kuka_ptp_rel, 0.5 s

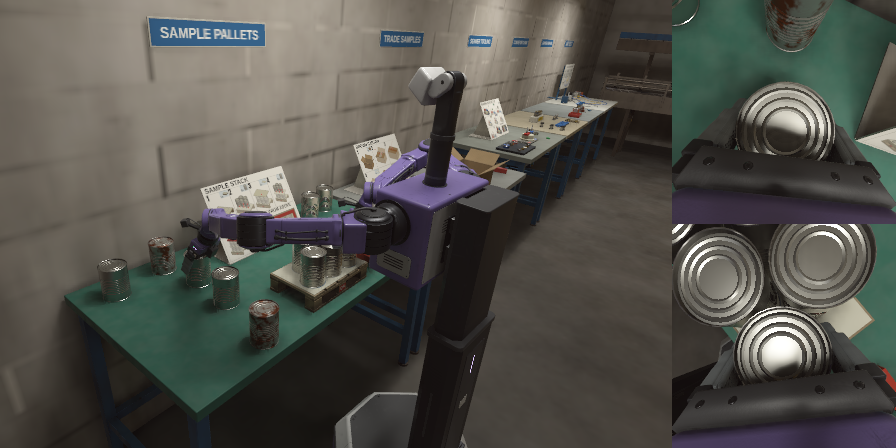R joints 102 40 69 134 -93 -59 -129, 363 -5 140, 20 41 -89, 90 -43 0, 90. L joints 89 48 71 68 -87 -57 -120, 686 390 73, 44 11 -89, 26 -97 0, 89. Torso joints 725. Base. Camera -500 1041 847, 59 -68 -42, -73 -68 6

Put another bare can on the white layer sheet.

R: PTP_REL {A1 3.10, A2 4.16, A3 1.98, A4 3.41, A5 5.45, A6 -2.19, A7 -1.70}
R: GRIP(94.0)
L: PTP_REL {A1 2.63, A2 1.41, A3 0.07, A4 3.03, A5 0.69, A6 -2.99, A7 1.73}
L: GRIP(79.2)
